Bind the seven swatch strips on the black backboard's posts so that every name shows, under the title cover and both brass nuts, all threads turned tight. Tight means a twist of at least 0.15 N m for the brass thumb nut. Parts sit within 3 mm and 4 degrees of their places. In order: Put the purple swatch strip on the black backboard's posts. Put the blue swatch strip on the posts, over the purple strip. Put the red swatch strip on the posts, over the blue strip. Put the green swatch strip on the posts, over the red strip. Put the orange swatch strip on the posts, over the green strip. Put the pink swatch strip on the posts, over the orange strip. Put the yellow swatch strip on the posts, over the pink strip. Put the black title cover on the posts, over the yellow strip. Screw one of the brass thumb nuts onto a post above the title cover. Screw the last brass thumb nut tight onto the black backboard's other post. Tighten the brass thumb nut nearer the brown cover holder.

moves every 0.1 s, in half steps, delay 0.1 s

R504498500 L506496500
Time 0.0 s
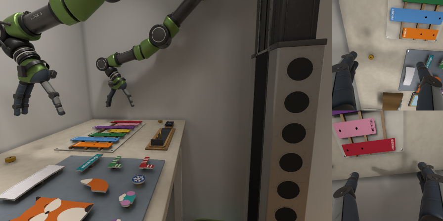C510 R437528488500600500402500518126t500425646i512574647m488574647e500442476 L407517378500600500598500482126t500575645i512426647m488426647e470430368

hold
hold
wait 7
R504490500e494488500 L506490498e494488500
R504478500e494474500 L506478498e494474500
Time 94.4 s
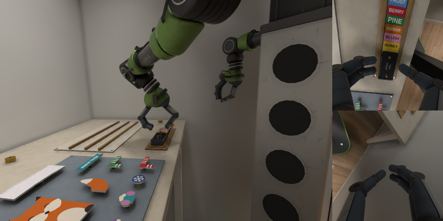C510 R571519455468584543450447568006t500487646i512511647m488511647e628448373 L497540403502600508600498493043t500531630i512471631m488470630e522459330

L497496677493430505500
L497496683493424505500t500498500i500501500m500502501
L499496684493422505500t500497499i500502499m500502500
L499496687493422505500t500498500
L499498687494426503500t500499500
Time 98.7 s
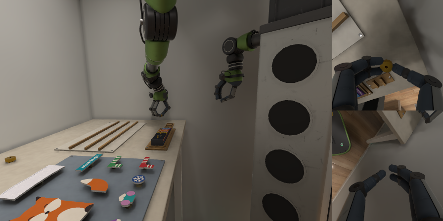C510 R570519455468585543450447569006t500487646i512511647m488511647e627448373 L495543476495600495571507570016t500516629i512483631m488483630e501453390

R431516469473492524500 L485466399500482500500
R406524457462490533500 L482482366500472500500
R383530447452488540500 L484492341500458500500
R372534441448486545500 L486496329500448500500
R364536437445484547500 L493498325500442500500
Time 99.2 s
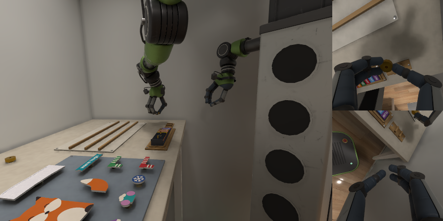C510 R554524447451584522456454577006t500487646i512511647m488511647e625451379 L492538454496600495558506581016t500516629i512483631m488483630e505461365

R363536439444484549500 L502498324499438501500
R360538439443484550500 L515498331499438501500
R362538440443484550500 L523498342499438501500
R365538440444484549500 L533498361500446500500
R372538444448486545500 L539500384500456500500
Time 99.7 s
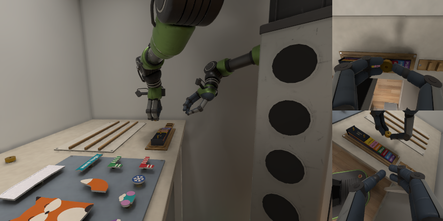C510 R523532433423561483459473587006t500487646i512511647m488511647e612460400 L494538418499600493516507598016t500516629i512483631m488483630e518459325

R389544452459490536500 L542504408500472500500
R412548462471494525500 L538510429500482500500
R437550471484496515500 L532516451
R458546480492498506500 L524518465
R477536487 L516514480
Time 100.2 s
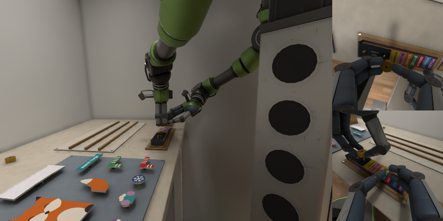C510 R506540426415543469459484590006t500487646i512511647m488511647e600462413 L500539404500600493503507600016t500516629i512483631m488483630e519454312

R490524493
R497514497 Lt500495498i500506496m500505497
R501510499
R501508499 L501500499
R501508499
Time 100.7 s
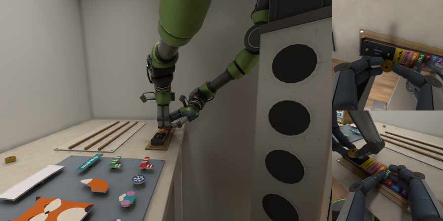C510 R504544425415542468458484590006t500487646i512511647m488511647e595462417 L502541403500600493502507600016t500517629i512483630m488484630e518453310

hold
Rm500501500
hold
hold
hold
hold
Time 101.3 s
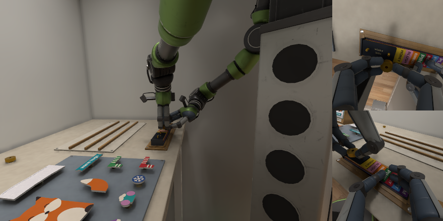C510 R504544425415542468458484589007t500487646i512511647m488511646e595462418 L502541402500600493502507600016t500517629i512483630m488484630e518453310

L500500503
hold
Rm500500501 L500500503
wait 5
L497500500
L494502500
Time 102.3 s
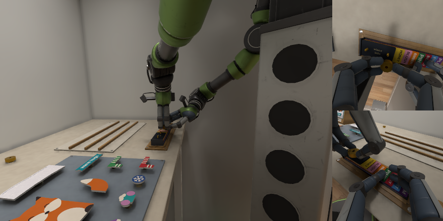C510 R504544425415542468458484589007t500487646i512511647m488511646e595462418 L502541403500600493502507600016t500517629i512483630m488484630e518453310

L489504500
L487506499
L486506501
L486506501
L487506499
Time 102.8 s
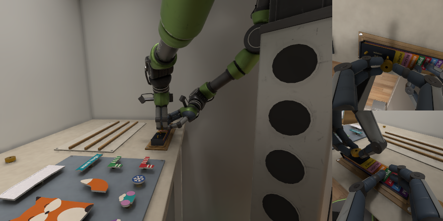C510 R504544425415542468458484589007t500487646i512511647m488511647e595462418 L500542403500600493502507600016t500517629i512483630m488484630e519454311

L492506500
Rm500500501 L496508499
L500508500
L500510500
L500510500
